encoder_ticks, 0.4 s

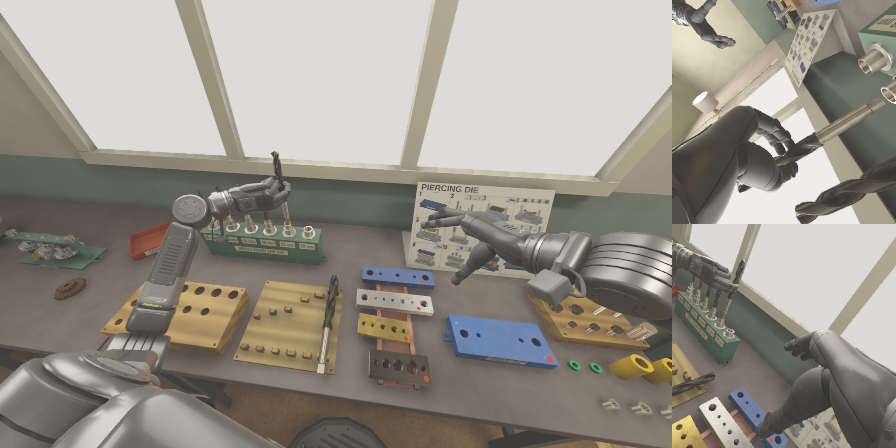R joints 85 57 -80 128 -116 36 -138, 420 -51 303, 18 45 -88, 66 60 44, 96, tips 15 -12 123, 21 106 124, 4 106 125, -13 107 122, -28 104 102. L joints 9 39 21 103 101 -54 -138, 523 379 292, 100 -1 0, 1 100 -1, 15, tips 16 -31 124, 25 -61 125, 7 -62 124, -10 -43 56, -22 -42 51. Torso joints 373. Base. Head 21 41. Camera 72 32 626, 70 28 -66, 36 -93 0
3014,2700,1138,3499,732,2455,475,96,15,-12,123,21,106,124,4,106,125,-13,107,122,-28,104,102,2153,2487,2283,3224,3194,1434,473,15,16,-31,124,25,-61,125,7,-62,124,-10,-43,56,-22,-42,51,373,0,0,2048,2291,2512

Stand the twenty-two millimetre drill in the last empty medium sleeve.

3014,2701,1138,3500,732,2454,475,96,15,-12,123,21,106,124,4,106,125,-13,107,122,-28,104,102,2141,2481,2286,3223,3194,1432,459,0,19,-58,113,22,-48,121,5,-51,120,-10,-43,56,-22,-42,51,373,0,0,2048,2293,2511
